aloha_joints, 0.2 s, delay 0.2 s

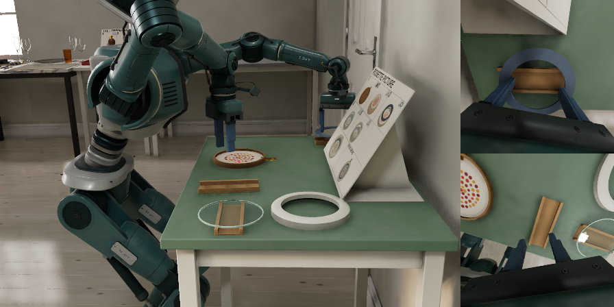R joints -37 135 48 138 -64 67 39, 291 -179 114, 0 -1 -100, 57 -82 1, 46. L joints 103 19 -125 47 -60 77 100, 624 223 47, 0 0 -100, -98 20 0, 87. Torso joints 246. Base. Camera 423 -1398 468, -9 95 -29, 100 9 -4
[1.792, 0.326, -2.187, 0.829, -1.040, 1.339, 1.737, 0.79, -0.639, 2.356, 0.836, 2.413, -1.126, 1.161, 0.685, 0.42, 0.246, 0.000, 0.000, 0.000]

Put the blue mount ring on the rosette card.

[1.934, 0.563, -2.172, 1.356, -1.166, 1.271, 1.872, 0.82, -0.640, 2.354, 0.834, 2.414, -1.128, 1.159, 0.685, 0.42, 0.246, 0.000, 0.000, 0.000]
